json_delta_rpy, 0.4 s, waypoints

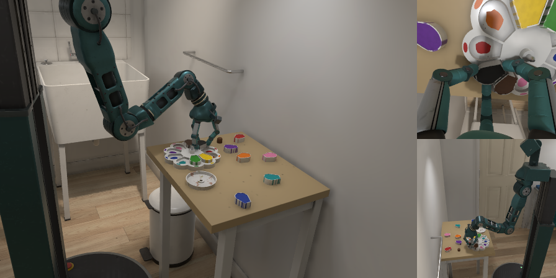R 448 116 833, 1 1 -100, -98 20 -1, 42, tips 0 -24 153, 33 19 152, -22 12 153. Base. Camera 127 -958 1344, 28 87 -41, 96 -28 7

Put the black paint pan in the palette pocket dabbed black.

{"arm": {"position": {"x": 0.0, "y": 0.0, "z": 2.9}, "grip": 0.29, "thumb": {"thumb_x": 0.0, "thumb_y": -0.3, "thumb_z": -0.9}, "index": {"index_x": 0.9, "index_y": 0.5, "index_z": -0.7}, "middle": {"middle_x": -1.1, "middle_y": 0.6, "middle_z": -0.4}}}
